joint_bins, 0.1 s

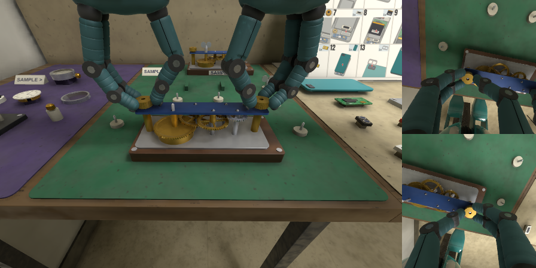R joints 94 51 -65 121 -94 94 -18, 392 -77 75, -1 0 -100, 31 -95 0, 12, tips 0 -15 145, 12 14 146, -12 14 146. L joints 124 53 -101 120 -81 66 7, 394 75 75, -1 0 -100, 15 -99 0, 12, tips 0 15 145, 12 -14 146, -12 -14 146. Torso joints 421. Base. Head 0 37. Camera 188 0 165, 80 0 -60, 0 -100 0

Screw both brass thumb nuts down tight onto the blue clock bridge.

127 127 128 127 128 129 166 0 128 128 128 128 128 128 128 128 128 129 127 126 128 128 127 88 0 128 128 128 128 128 128 128 128 128 128 128 128 128 128 128
